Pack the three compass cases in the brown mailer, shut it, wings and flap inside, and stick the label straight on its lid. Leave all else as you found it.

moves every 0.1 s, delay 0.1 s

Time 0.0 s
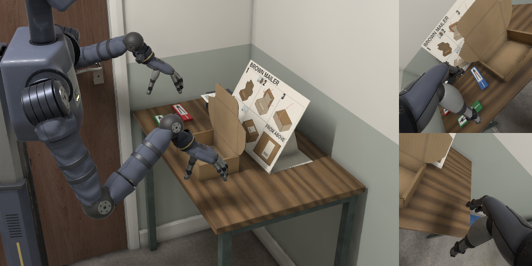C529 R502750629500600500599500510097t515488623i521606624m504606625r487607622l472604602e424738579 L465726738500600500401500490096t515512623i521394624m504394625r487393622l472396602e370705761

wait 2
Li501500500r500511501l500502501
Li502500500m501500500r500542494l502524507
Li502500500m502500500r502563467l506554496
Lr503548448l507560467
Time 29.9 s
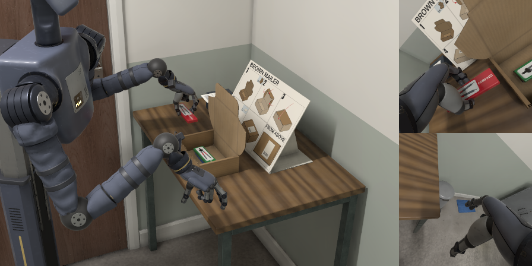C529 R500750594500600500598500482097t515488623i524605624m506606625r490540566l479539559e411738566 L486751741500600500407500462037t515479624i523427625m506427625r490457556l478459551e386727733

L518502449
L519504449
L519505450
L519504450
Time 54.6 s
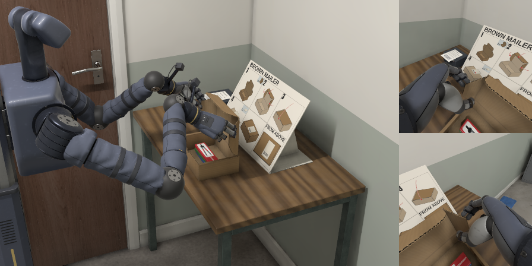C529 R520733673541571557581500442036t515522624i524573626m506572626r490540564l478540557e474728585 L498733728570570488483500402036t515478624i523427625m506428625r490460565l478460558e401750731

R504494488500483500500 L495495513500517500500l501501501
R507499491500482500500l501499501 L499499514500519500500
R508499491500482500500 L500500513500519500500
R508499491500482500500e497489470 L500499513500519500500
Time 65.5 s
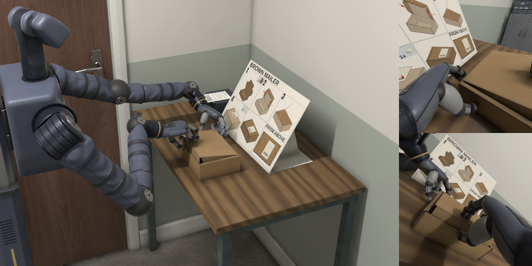C529 R487760696547586518581450531037t515522625i524573626m506574626r490541566l478539559e450755602 L511771729495576436404514525059t515490624i524417625m507416625r490460566l479460559e421725735

R499514500
R500511500i500499500m500497500
R500505500m500496500
Li501500500
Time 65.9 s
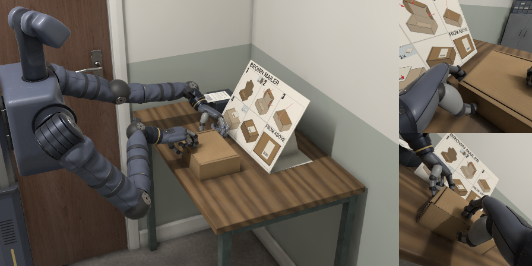C529 R486765696547586518581450531039t515521625i523573625m506575625r490540567l478539560e448757601 L511771729495576436404514525059t515490624i524417625m507416625r490460566l479460559e421725735

Rm500496500
Rm500495499
hold
Rm500495499 Li499499500
Rm500495499
Rm500494499
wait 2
R505491492499500503500t500506500i500496501m500493500e508495495 L501490509500498500500t500503500i500497500m500498500
R510480484498498505500m500494500e515491489 L502479518500497500500
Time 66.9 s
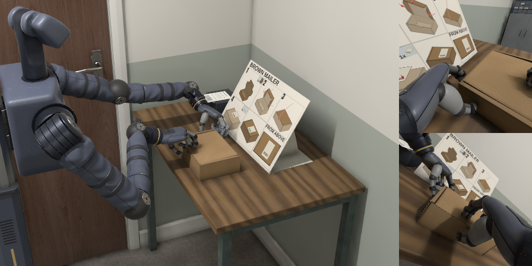C529 R487765695547587518581450531037t515521625i524572625m506572625r490540567l478539560e448757600 L511771729495576436404514525060t515490624i523416625m507415625r490460566l479460559e421725735

R516471477497496505500t500506500i500495500m500495500e519488483 L497465519i500498500m500498500
R519469474496493506500t500504499r500500499e522485479 L489457516501499500500
R519478478495488505500t501514496i499492498m500492497r500500498l501500498 L486460519505496498500
R517489483495485504500t500505499i500497499m500498499r500500499l501500500 L487468523508492497500t500496500i500504500m500504500
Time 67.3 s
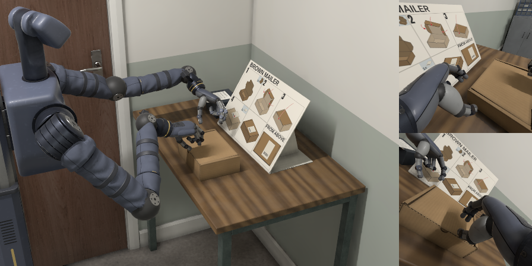C529 R494753684536592517581460543018t515532623i524565625m506563625r490540566l479539559e458750590 L508753739499579439403515520065t515493624i523413625m507413625r490460566l479460559e414726743

R516495485495484504500t501510497i499494498m500495498r500501498l500500498 L490482523510489496500t500488500i500512500m500512500
R516496486494483503500t500496501i500501500m500501501r500500501l500500501 L494494521512488496500t500488500i500512500m500512500e473510516
R516497486495483503500t500493502i500502501m500503502 L495499521513488496500t500489500i500512500m500512500
R515497486495483503500 L495500522513488495500t500490500i500505500m500505500
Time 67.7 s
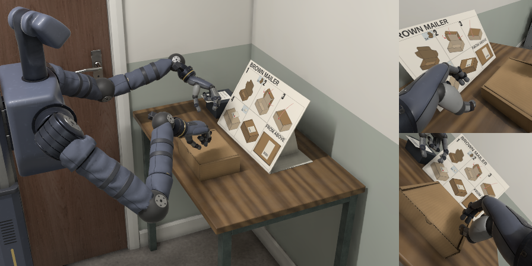C529 R501751678527595517568468566015t515533623i523563624m506562625r490540566l479539559e464742578 L505749749514588455402518506039t515481624i524426625m507427625r490460566l479460559e402731751

R515497486495483503500 L495500521513488495500t500498500i500505500m500505500
R516496487495483504500 L495500521513488496500t500497500i500504500m500504500
R516496487495483504500 L496501521513488496500t500497499i500503499m500503499
R515497486495483503500 L496501521513488495500t501485496i499507498m499507497r500500498l500500499
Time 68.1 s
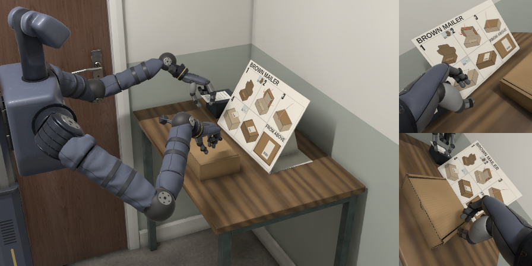C529 R507750672518597515550478584020t515530624i523564625m506564626r490540566l479539560e469733570 L504749760527594477404526492028t515475624i523432625m507432625r490460566l479460559e394734754

R515497486495483503500 L496501521513488495500t500497500i500501500m500502500r500500501l500501500
R515497487495483503500 L496500521513488496500t500492498i500504499m500504499r500500499l500500499
R516497487494483503500 L496501521513488496500t499506502i501497501m500497502r500500501l500500501
R515497487494483504500 L496501521513488495500m500497501
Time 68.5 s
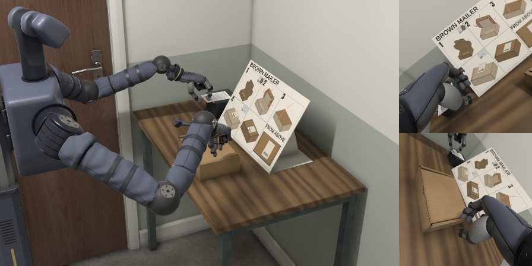C529 R514749666510599511527487595020t515530624i523564625m506564626r490540566l479539560e473725567 L502750770535594501408535481017t515467623i523436624m506436624r490460565l478461559e388736755

R515497487495483504500 L496501521513488495500
R515497487495483503500 L496502521513488496500
R515497487495483503500 L497502520513488496500
R514497488495484503500 L497501520513488496500
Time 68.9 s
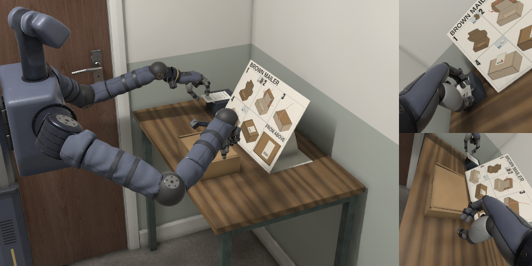C529 R519748660504600505505494600020t515530624i523564625m506564626r490540566l479539560e475721570 L501750779539589523415545473025t515473624i524433625m506433625r490460566l478461559e385739754

R511497491496487502500 L497502516511490497500
R508498493497490501500 L498501512508493498500
R504499496498494501500 L499500506504496499500
hold
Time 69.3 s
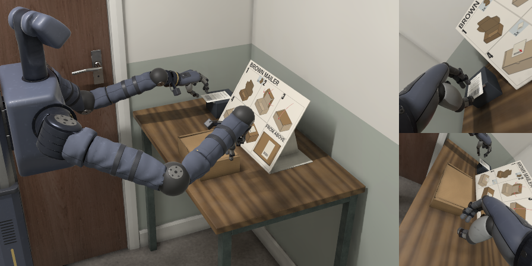C529 R524747656500600501487499599020t515530624i523564625m506564626r490540566l479539560e478717576 L500750786539583540420552470026t515473625i524433625m506433625r490460566l478461559e385744750

hold
hold
L498507502502500496500
L496514505503500492500
L495521508504500489500
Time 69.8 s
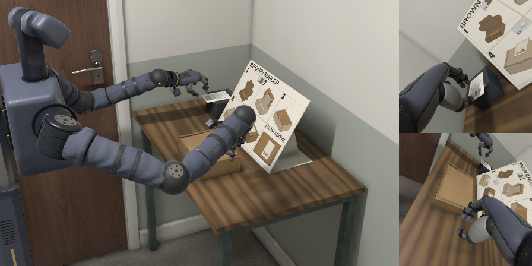C529 R524747656500600500487500599020t515530624i523564625m506564626r490540566l479539560e479716576 L500751787541581542422555470026t515473625i524433625m506433625r490460566l478461559e384745749

L495524510505501488500
L499523511505501489500
L505517511503500492500t500498500i500503500m500503500
L510511510502500496500t501495499i500501500m500502500r500500499
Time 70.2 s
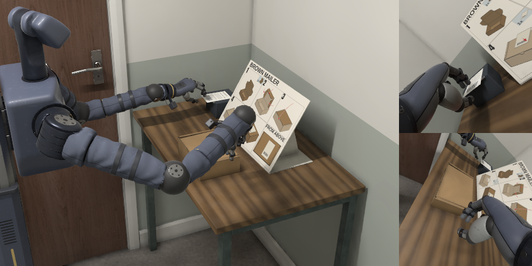C529 R524746656500600500487500599020t515530624i523564625m506564626r490540566l479539560e479716576 L499760791554570546432569474026t515473625i524433625m506433625r490460566l478461559e380753742

L513504509501500498500t500496500i500503500m500503500r499500500
L512501507t500496500i500505500m500505500r500500501
L510500504t500497500m500505500r500500501
L506500502t500496500i500505500m500505500
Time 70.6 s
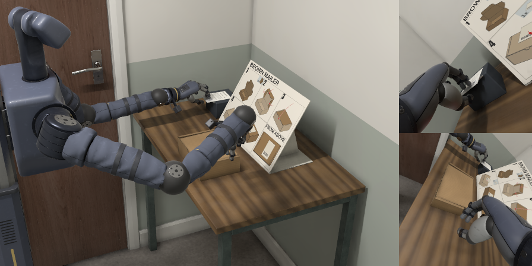C529 R524747656500600500487500599020t515530624i523564625m506564626r490540566l479539560e479716576 L505763795557567547435572475017t515469624i524436625m506437625r490460566l478461559e386753739

Lt500496500i500499500m500505500
Lt500496500i500498500m500505500
Lt500496500m500501500
Lt500498500i499500500m500502499
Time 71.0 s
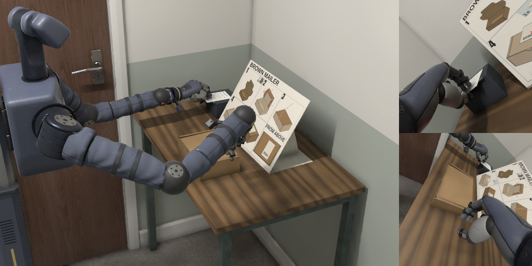C529 R524747656500600500487500599020t515530624i523564625m506564626r490540566l479539560e479716576 L506762796557567547435572476010t515465625i524438625m506442626r490460567l478461560e388752739

Lt500496498i499503499m500504498r500500499l501500499
Lt500495498m500505498r500500497l501500497
hold
Li500501500r500500497l500500497
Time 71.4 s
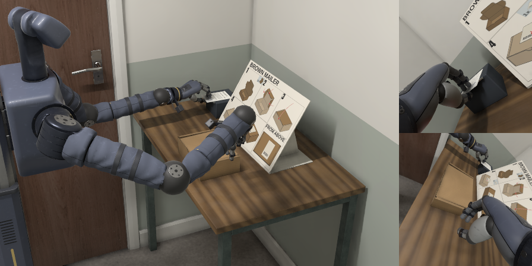C529 R524747656500600500487500599020t515530624i523564625m506564626r490540566l479539560e479716576 L506762796557567547435572476008t515463624i523440625m507441626r490460565l479461558e388752739

Lr500500497
Lr500500497l500499498
Lr500499498l500499498
L500500500
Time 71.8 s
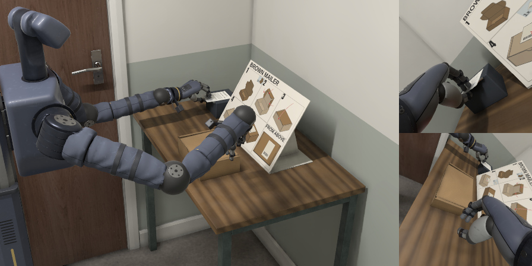C529 R524747656500600500487500599020t515530624i523564625m506564626r490540566l479539560e479716576 L506762796557567547435572476007t515463624i523440625m507441626r490460561l479460555e388752739

L501494501
L503486501r500499499
L504475502
L505467502t501498500i500501500r500499499
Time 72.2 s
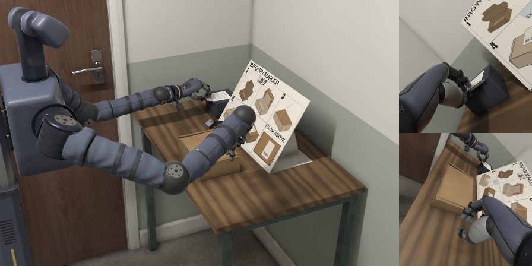C529 R524747656500600500487500599020t515530624i523564625m506564626r490540566l479539560e479716576 L507759796557568547435572475002t515460623i523441625m506446624r490459560l478460554e388750742

L505461501t500499500
L505459497t500501500i501500500
L503468482t500501500i500499500r500500501
L502479466l501500501
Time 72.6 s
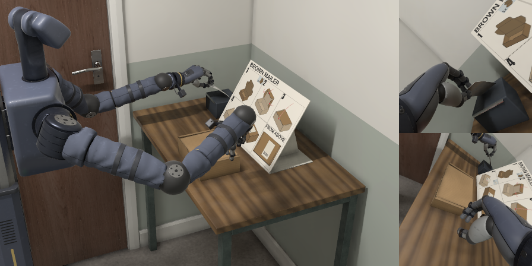C529 R524747656500600500487500599020t515530624i523564625m506564626r490540566l479539560e479716576 L509744796557567547435572475001t515459623i523441625m506446624r490458559l478460554e390745747

L500489455t500499500i500501500e500513485
L498496450500499500500i500501500l500500501e500516480
L498499449
L498499449m500501500
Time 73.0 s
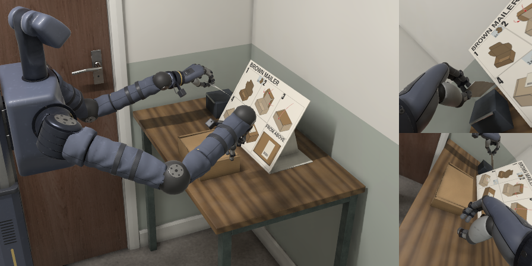C529 R524747656500600500487500599020t515530624i523564625m506564626r490540566l479539560e478716576 L509738777557568547435572475001t516459623i523441625m506446624r490458560l479460555e390750741

L498500449
L498500449
L498499449500499500500t500499500i500501500
L498499449e506508480
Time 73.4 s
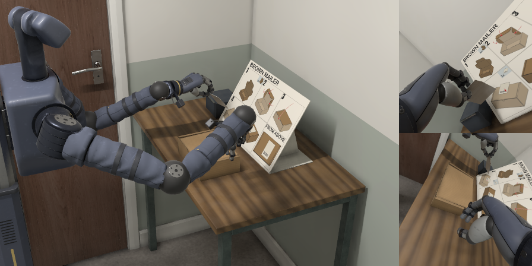C529 R524747656500600500487500599020t515530624i523564625m506564626r490540566l479539560e478716576 L507738752557567548435572475000t516459623i523442625m506447624r490458560l478460555e392758725

L498499448e505503490
L498499449e507498497
L498499449m500501500e511494502
L498499449e515491504
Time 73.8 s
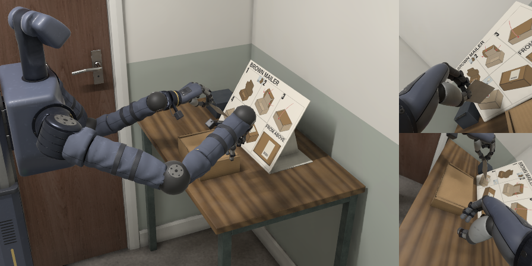C529 R524747656500600500487500599020t515530624i523564625m506564626r490540566l479539560e479716576 L506737732556567548436572474000t516459623i523442625m506447624r490458560l478460555e393759722

L498499449500499501500t500499500e518489500
L498499449t500498500i500501500e518494487
L498500450t500497499m500501499r500500499l500500499e516501475
L498500452t500498499e513504470
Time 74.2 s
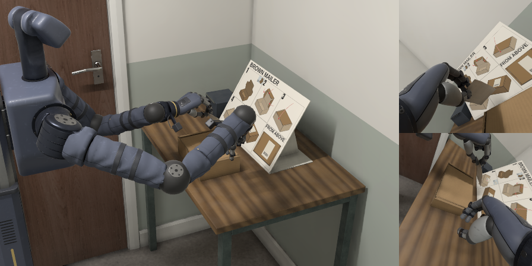C529 R524746656500600500487500599020t515530624i523564625m506564626r490540566l479539560e478716576 L505737709556567549436572474000t516459624i523442625m506447625r490458560l478460555e401756721

L498499461500500500500m500502500e511502474
L499499472t500499500l501500500
L499500486r500500501
L500500496
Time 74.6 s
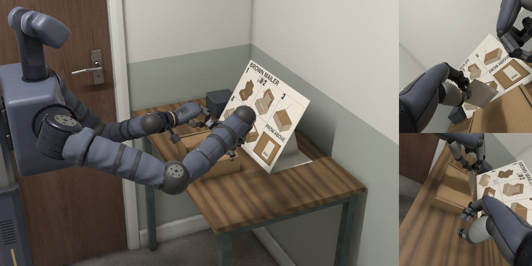C529 R524747656500600500487500599020t515530624i523564625m506564626r490540566l479539560e479716576 L504737692555567549436572474000t516459623i523443625m507448625r490458559l478460554e405757710

L500500500t500498499i500501500l500500501
hold
hold
L501502500501503501500
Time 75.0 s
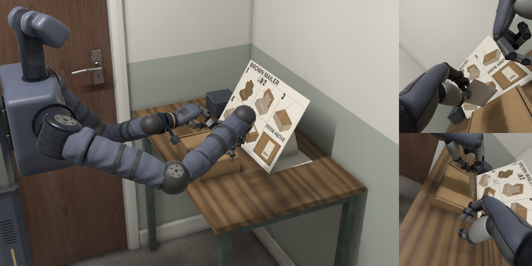C529 R524747656500600500487500599020t515530624i523564625m506564626r490540566l479539560e479716576 L504737691555567549436572474000t516459623i523443625m507448625r490458560l478460555e405757709

L503504501503506501500
L503505502504508501500
L503505502504508502500
L504504501504508502500
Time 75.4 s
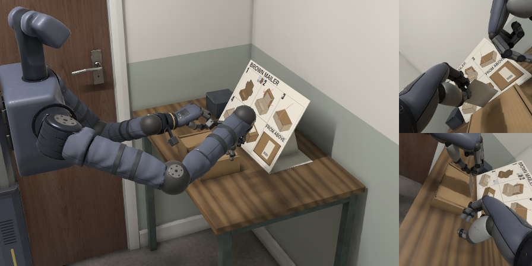C529 R524747656500600500487500599020t515530624i523564625m506564626r490540566l479539560e479716576 L505738691558566547433572481000t516459623i523443625m507448625r490458561l478460555e404757712

L504504501503508501500
L503505501503509501500
R500500502 L503506501504508501500
R498502512 L501509501503506501500
